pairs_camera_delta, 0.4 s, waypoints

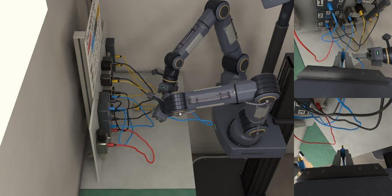R 78 40 1702, -20 93 31, 47 -19 86, 13. L 35 55 1558, -37 17 91, 44 -83 34, 12. Base. Camera 1466, 0 -71 -71

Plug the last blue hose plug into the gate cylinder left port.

R: position x=-27 y=-93 z=-4 rotation rx=+8.1 ry=-13.9 rz=+6.8 grip=-13 | L: position x=-53 y=+27 z=+19 rotation rx=+4.7 ry=-15.0 rz=-9.5 grip=-11 | base forward=+0 left=+0 turn_left=+0.0
